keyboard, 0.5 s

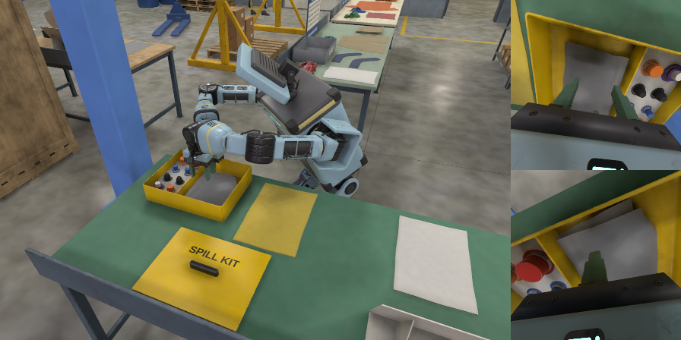R -210 933 1272, 1 100 0, 87 -1 -50, 0. L -239 847 1119, 0 100 0, -92 0 39, 61. Base. Camera 996, -1 59 81, 100 1 0

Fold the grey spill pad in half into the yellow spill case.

R> d23 r28 s17 e19 z15 L> d9 f7 s13 x10
